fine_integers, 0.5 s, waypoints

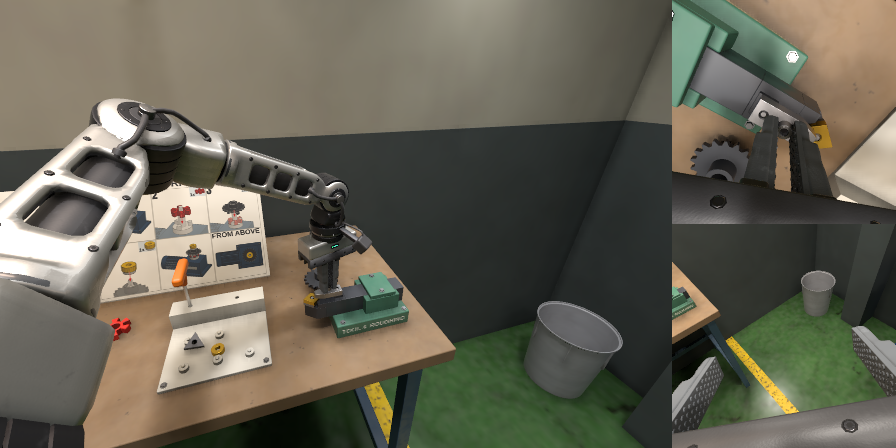R 165 -330 426, 85 23 -47, 32 -94 12, 110. L 502 361 107, 0 1 -100, -95 30 0, 12. Base. Head 36 26. Camera 114 55 495, 72 53 -44, 59 -81 0
16487,-32992,42614,-25860,-5230,-15793,11000,50211,36116,10728,-18509,25314,96,1174,0,0,0,6344,4589

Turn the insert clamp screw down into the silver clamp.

16480,-33014,42599,-25856,-5227,-15796,11000,50147,36064,10619,-3703,31203,16,785,-2,-4,-5,6339,4590
